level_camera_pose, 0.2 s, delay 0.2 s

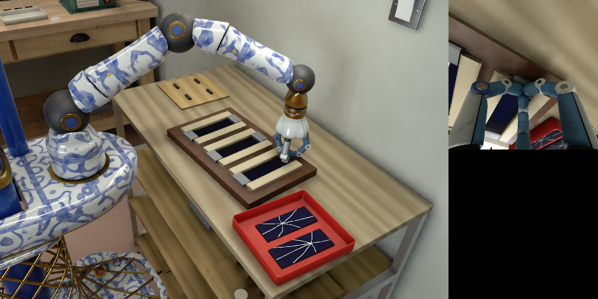R 207 719 942, 0 100 1, 60 1 -80, 3, tips 0 -9 131, 8 5 131, -8 5 131. Base. Camera 1592, 2 59 80, 100 -3 0
R552680485500600501560501420003t500500500i500500500m500500500 B500500500

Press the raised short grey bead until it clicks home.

R549677485499600500560501420000t500510495i487492491m513492491
